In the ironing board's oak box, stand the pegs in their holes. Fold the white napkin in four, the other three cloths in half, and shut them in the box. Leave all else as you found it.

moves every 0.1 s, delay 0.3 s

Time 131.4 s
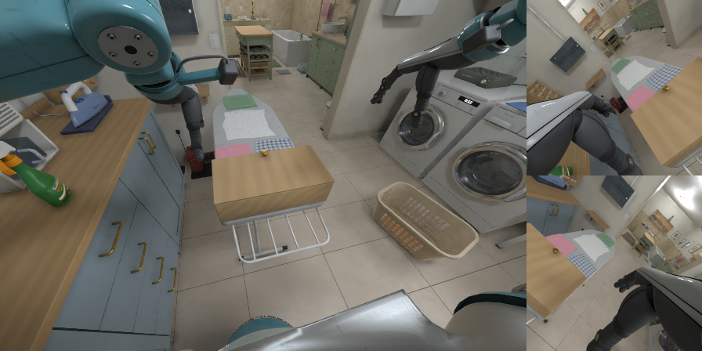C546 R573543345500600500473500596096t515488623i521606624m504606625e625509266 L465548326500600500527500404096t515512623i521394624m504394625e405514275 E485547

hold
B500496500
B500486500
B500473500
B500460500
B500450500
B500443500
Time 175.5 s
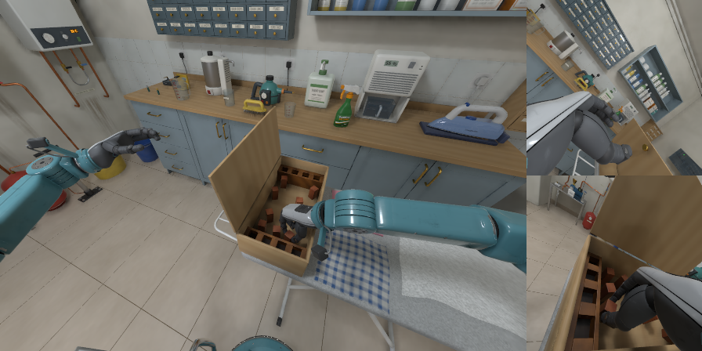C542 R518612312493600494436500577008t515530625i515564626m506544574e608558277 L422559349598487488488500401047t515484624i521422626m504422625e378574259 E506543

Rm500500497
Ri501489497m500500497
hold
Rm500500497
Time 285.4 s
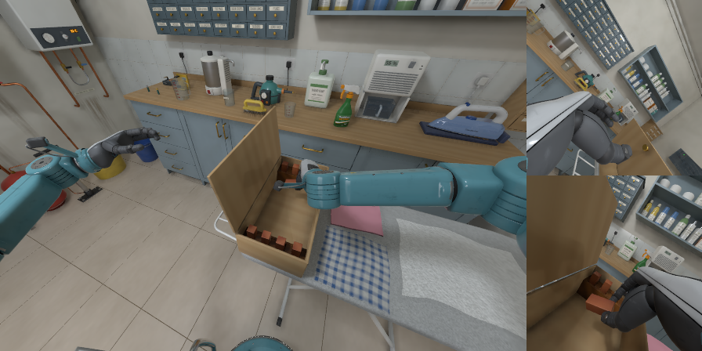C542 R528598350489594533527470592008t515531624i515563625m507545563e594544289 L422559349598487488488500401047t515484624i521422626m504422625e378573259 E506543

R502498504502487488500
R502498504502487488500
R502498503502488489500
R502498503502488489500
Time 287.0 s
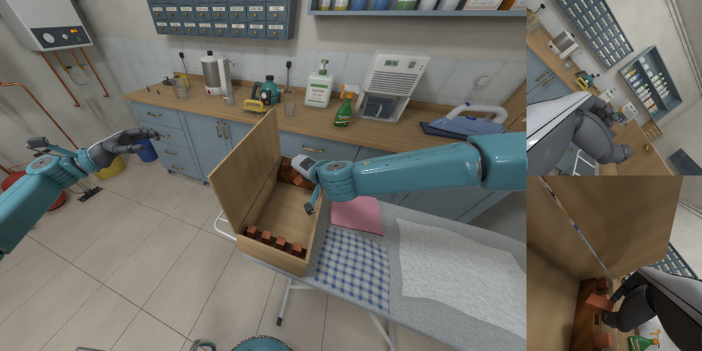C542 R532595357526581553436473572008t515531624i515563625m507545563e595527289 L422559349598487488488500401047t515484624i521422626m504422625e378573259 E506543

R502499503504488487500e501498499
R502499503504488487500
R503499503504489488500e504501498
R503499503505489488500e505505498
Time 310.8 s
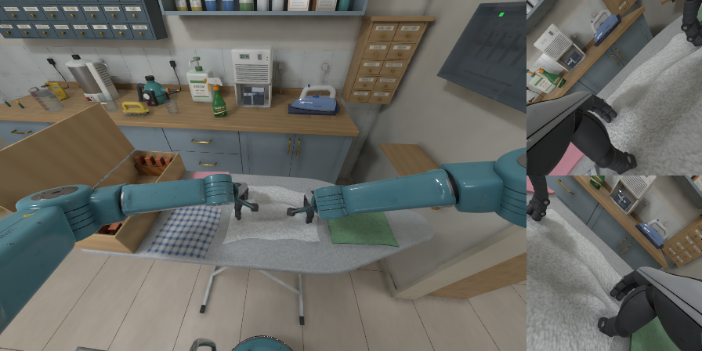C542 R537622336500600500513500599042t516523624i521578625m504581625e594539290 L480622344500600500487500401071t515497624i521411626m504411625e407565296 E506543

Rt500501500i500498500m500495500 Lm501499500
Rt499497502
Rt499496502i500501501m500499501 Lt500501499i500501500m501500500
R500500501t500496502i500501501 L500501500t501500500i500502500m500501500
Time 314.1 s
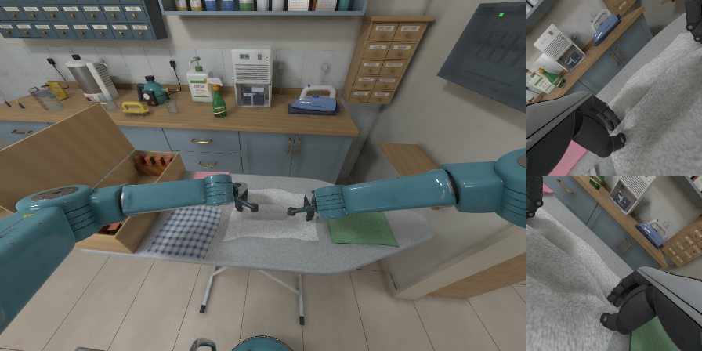C542 R537622337500600500513500599022t516528624i521564625m504567625e594539290 L480622344500600500487500401021t516469623i521434624m504432624e407566296 E506543

Rt500499500i500500501m500500501 Lt500499500i500499500m500499500
Rt500506499i500495499m500498500 Lt500493499i500504500m500502500
Rt501513497i500491498m500495499 Lt501487497i500508498m500504499
Rt501516496i500489497m500494498 Lt501483495i500511497m500505498
Rt501511497i500493498 Lt499503501i500500501m500501500
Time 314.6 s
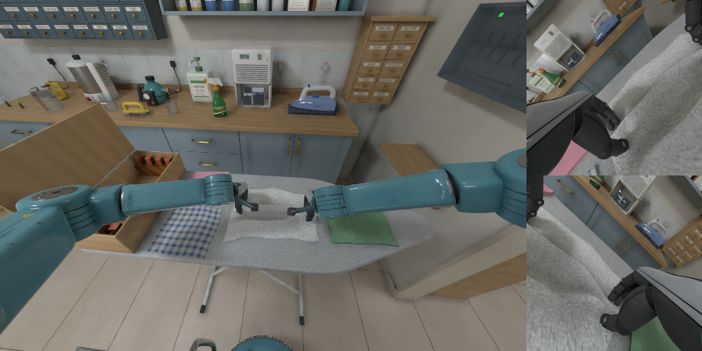C542 R537622337500600500513500599025t515527624i521566625m504568625e594540290 L480622344500600500487500401028t515474624i521431625m504432625e407565296 E506543

Rt501509497i499494498m500496499 Lt499507502i500496501m500499501
Rt500504499 Lt500501501i500500501m500501501
Rt500501500i500498500m500499500 Lt501487496i500506498m500505499
Rt500500501i500499500m500500501 Lt502485496i500508498
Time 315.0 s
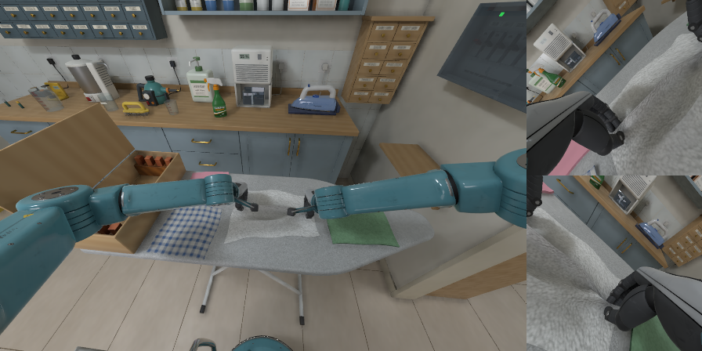C542 R537623337500600500513500599003t516541620i521556623m504562623e594540289 L480623344500600500487500401009t516462622i521439624m504436624e407566296 E506543

Rt500506499i500494499m500497500 Lt501487495i500509497m500505498
Rt500507498 Lt501492497m500504499
Rt501509497i500492498m500496499
Rt501510496i500492497m500495499 Li499506498
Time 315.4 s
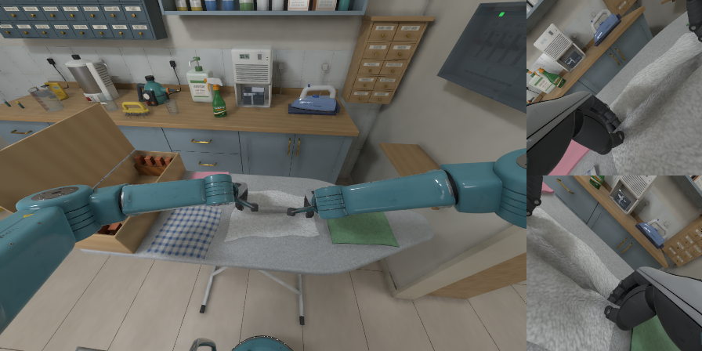C542 R537623337500600500513500599003t516541621i521556623m504561623e594540289 L480623344500600500487500401003t516458621i521442623m504439624e407566296 E506543

Rt501511496i499491497 Lt500492497i499507498m500503499
Ri499491497
hold
Rt501512495m500495498 Lt501491497i500508498
Ri500491496
Lm500504499
L500501500t501490496i500508497
Rt501513496 Li499509497
Lt501489496m500504499
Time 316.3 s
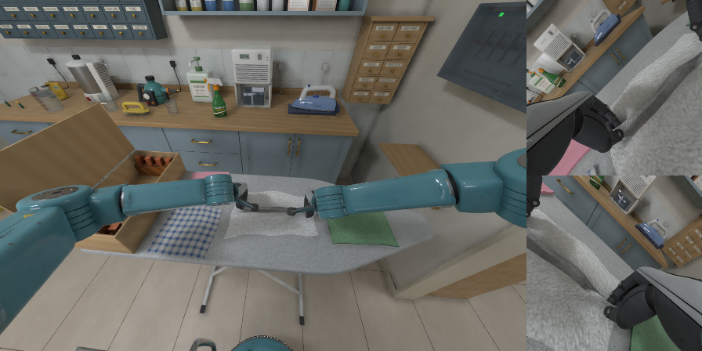C542 R537623337500600500513500599001t516541622i521555624m504558624e594540290 L480622344500600500487500401000t516457622i521443624m504442624e407566296 E506543

hold
Rt501513495i499490496
Rm501495498 Lm501505498
Ri499489496 Lt501488495
R500500500 L500500500
R500498500 L500498500i500510496
R500494501 L500494500
R500490501m500495498 L500490500
R500487500 L500487500
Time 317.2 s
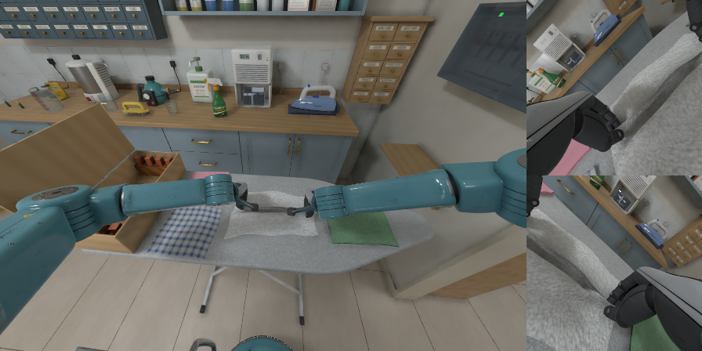C542 R537622337500600500513500599001t516541623i521556624m505558624e595539289 L480622344500600500487500401000t516457622i520443624m505442624e407565296 E506543

R500487500 L499486501
R500486500t501514495 L500486501
R500486500 L500487500
R500487500 L500487500
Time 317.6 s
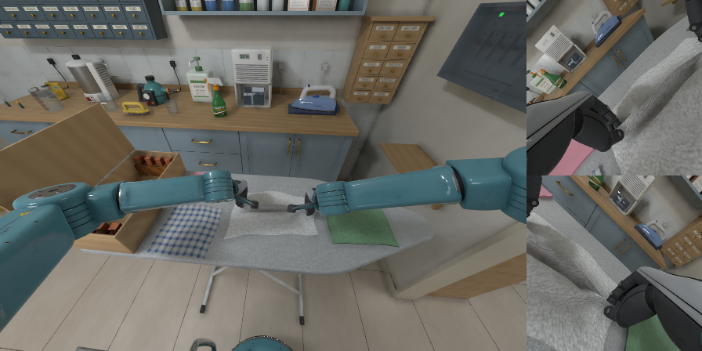C542 R537619337500600500513500599001t516541623i521556625m504557624e595537289 L480619344500600500487500401000t516457622i521443624m505442624e407564296 E506543

R500487500m500495498e501489499 L500487500
R500487500i499488495 L500486500
R500486500t501514494 L500486500
R500487500 L500487500
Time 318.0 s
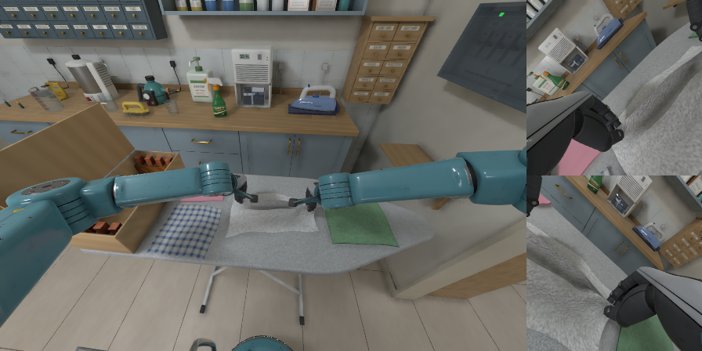C542 R537612337500600500513500599000t516541623i521556625m504557624e596533288 L480612344500600500487500401000t516457622i521443624m505442624e406561297 E506543

R500487500 L500488500
R500490500 L500490500e499492502
R500493500 L500493500
L500496500
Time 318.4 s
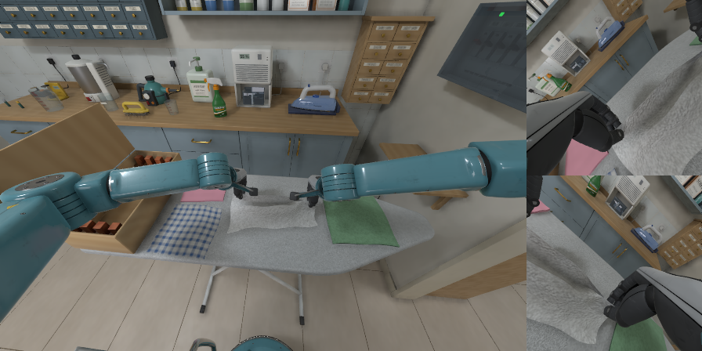C542 R537606337500600500513500599000t516541623i521556625m504557625e597529288 L480606344500600500487500401000t516457622i521443624m505442624e406559298 E506543

L500499500
hold
hold
hold
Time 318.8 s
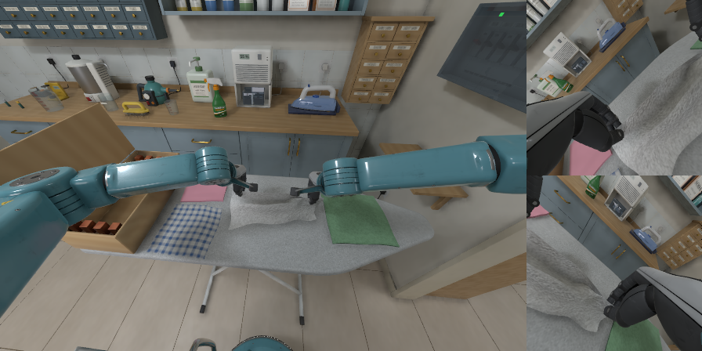C542 R537604337500600500513500599000t516541623i521556625m504557625e597528287 L480604344500600500487500401000t516457622i521443624m505442624e406557299 E506543

hold
R500501498 L499501498
R500502496 L499503496
R499505493 L499506493
R498508490 L499508490
R498510488 L498509489
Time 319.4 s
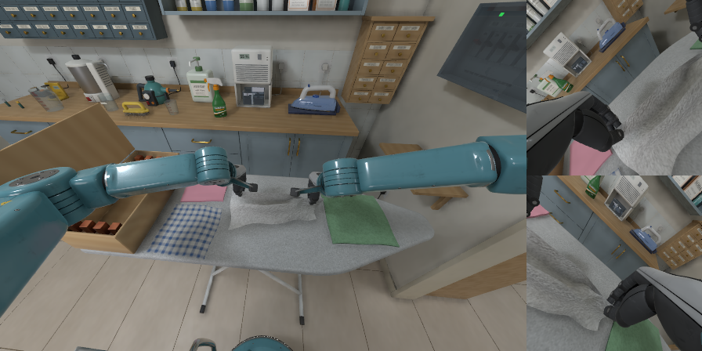C542 R537604336500600500513500599000t516541623i521556625m504557625e598529287 L480604343500600500487500401000t516457622i521443624m505442624e405557298 E506543

R499510488 L498510488
R499511488e499504501 L498511489
R498511489 L499512489
R498512490 L499512490
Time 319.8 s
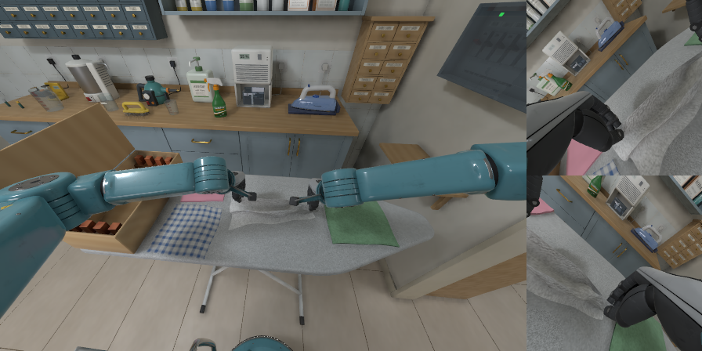C542 R536608331500600500513500599000t516541623i521556625m504557625e598531287 L479608339500600500487500401000t516457622i521443624m505442624e404560297 E506543

R499512491 L499512490
R499513490 L498513490
R499513491 L498513491
R498513491 L499513492
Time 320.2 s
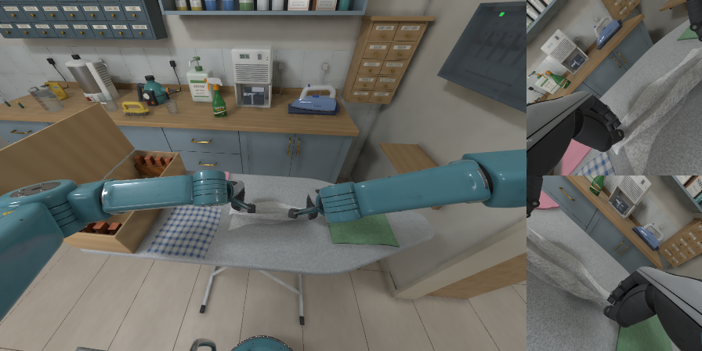C542 R536613327500600500513500599000t516541623i521556625m504557624e597534288 L479613334500600500487500401000t516457622i521443624m505442624e403563295 E506543

R499512492 L499512492
R499509494 L499509494
R500505497 L500506497
R500503499 L500503499
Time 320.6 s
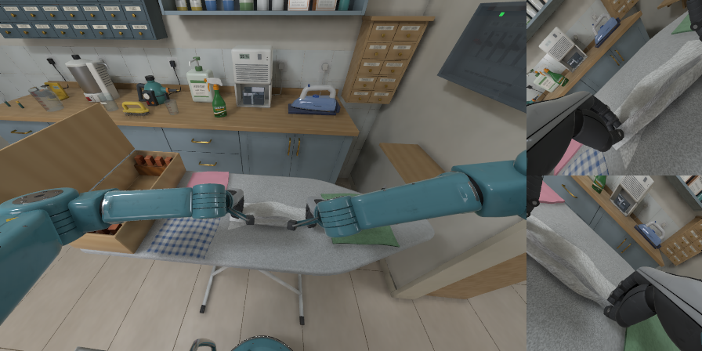C542 R535618323500600500513500599000t516541623i521556625m504557624e597538288 L478618331500600500487500401000t516457622i521443624m505442624e402566293 E506543

hold
hold
hold
hold
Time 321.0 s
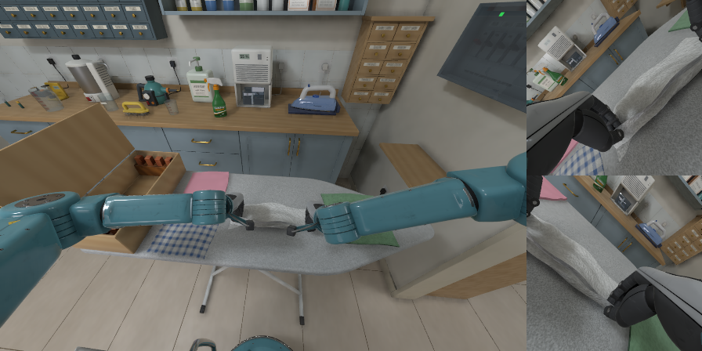C542 R535620322500600500513500599000t516541623i521556625m504557624e597539288 L478620330500600500487500401000t516457622i521444624m505442624e402566293 E506543

Rt501511495i500490496m500497498 Lt500491497i500507498m500503499
Rt500499499i500501499m500505500 Lt499504500i500498500m499495500
Rt499485502i500513501m500513501 Lt499518502i500487501m499487501
Rt499480502i500518501m500515501 Lt499522502i500484501m500485501
Rt499481502 Lt499519502i500486501m500489501
Rt500490500 Lt500509501i500491500
Ri500502500 Lt500503500i500495500
Rt500499500 Li500498500
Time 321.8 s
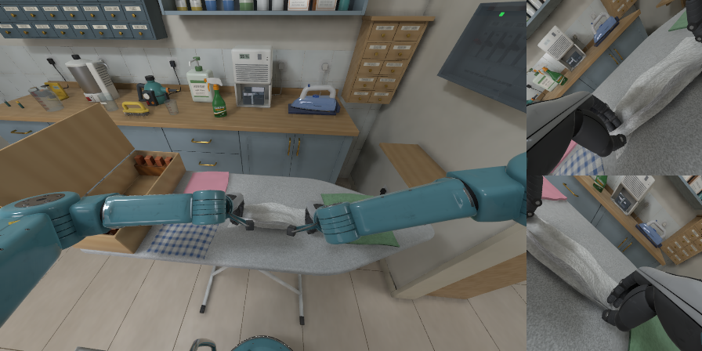C542 R535620322500600500513500599022t516530624i521566625m504568625e597539288 L478620330500600500487500401023t516470624i521434625m504431625e402566293 E506543

Li500501500
hold
hold
Li500501500
